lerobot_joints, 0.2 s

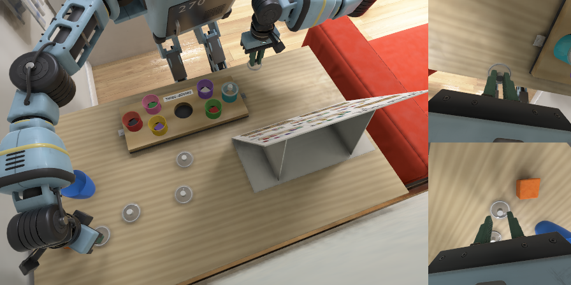R joints 116 51 -95 39 -86 84 -139, 592 -589 58, -1 0 -100, -81 -59 1, 33. L joints 106 29 -87 137 -101 96 -82, 308 87 64, 0 0 -100, -16 -99 0, 15. Torso joints 366. Base. Camera 784 -329 732, -37 19 -91, 48 88 -1
{"right_j1.pos": 116.2, "right_j2.pos": 51.4, "right_j3.pos": -94.6, "right_j4.pos": 39.2, "right_j5.pos": -85.9, "right_j6.pos": 83.7, "right_j7.pos": -138.7, "right_grip.pos": 30, "left_j1.pos": 106.1, "left_j2.pos": 29.1, "left_j3.pos": -86.9, "left_j4.pos": 136.6, "left_j5.pos": -100.8, "left_j6.pos": 96.2, "left_j7.pos": -82.4, "left_grip.pos": 13, "t1.pos": 365.6, "forward.pos": 0.0, "left.pos": 0.0, "turn_left.pos": 0.0}

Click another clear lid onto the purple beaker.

{"right_j1.pos": 116.3, "right_j2.pos": 51.5, "right_j3.pos": -94.6, "right_j4.pos": 39.3, "right_j5.pos": -85.9, "right_j6.pos": 83.7, "right_j7.pos": -138.6, "right_grip.pos": 30, "left_j1.pos": 107.3, "left_j2.pos": 18.2, "left_j3.pos": -86.3, "left_j4.pos": 133.8, "left_j5.pos": -98.6, "left_j6.pos": 98.0, "left_j7.pos": -74.4, "left_grip.pos": 0, "t1.pos": 365.4, "forward.pos": 0.0, "left.pos": 0.0, "turn_left.pos": 0.0}
